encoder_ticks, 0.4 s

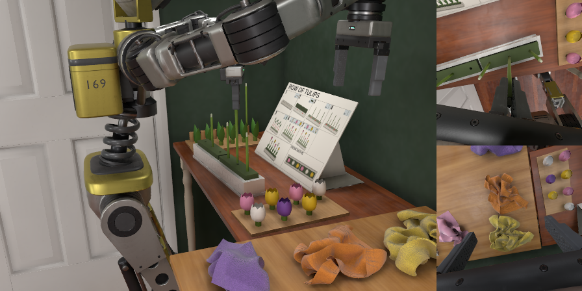R joints 119 65 -100 87 -77 112 -157, 418 -400 393, -8 0 -100, 0 100 0, 110. L joints 101 34 -95 122 -82 86 63, 335 88 263, -1 0 -100, -40 -91 0, 7. Torso joints 448. Base. Camera -81 -1122 546, 27 91 -31, 96 -29 -4
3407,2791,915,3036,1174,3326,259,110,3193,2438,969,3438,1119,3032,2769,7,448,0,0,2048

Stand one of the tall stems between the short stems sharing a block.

3407,2791,915,3036,1174,3326,259,110,3181,2438,960,3440,1102,3023,2771,0,448,0,0,2048
